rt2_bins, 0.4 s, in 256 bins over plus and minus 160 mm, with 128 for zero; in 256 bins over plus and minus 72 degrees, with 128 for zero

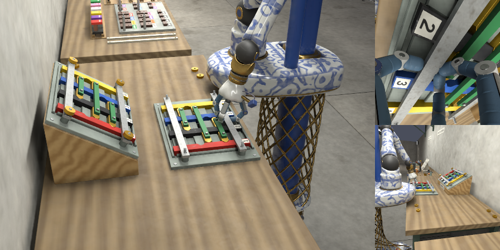R 246 340 30, 28 -1 -96, 96 -1 28, 15, tips 0 -29 130, 8 6 132, -5 6 133. Base. Camera 597 1616 784, -15 -85 -51, -98 18 0

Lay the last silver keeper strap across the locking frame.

0 126 129 133 128 128 128 201 128 120 137 136 133 128 119 133 128 128 128 128
